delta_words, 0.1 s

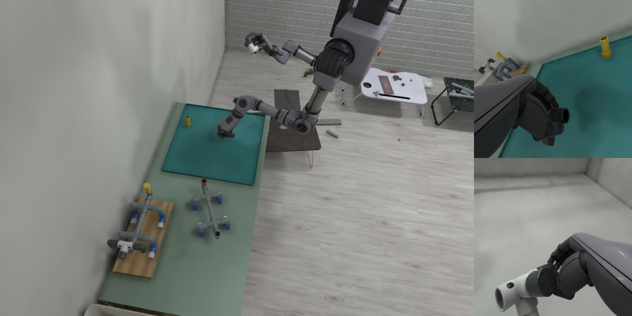R 99 1066 1535, -95 -4 -31, -20 -69 70, 26, tips 13 27 123, 23 70 127, 5 66 127, -12 43 55, -28 40 51. L -22 1329 1095, 0 100 0, 87 0 49, 27, tips 15 -24 124, 22 -64 125, 5 -67 125, -12 -43 55, -28 -40 51. Base. Camera 1428, 2 82 57, 100 -3 0

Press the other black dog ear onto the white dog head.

R left 1 close 15t504519494i500488497m500491497r500500500l500500500 L left 1 close 15t502479494i499508498m500513495r500500500l500500500 B499506500
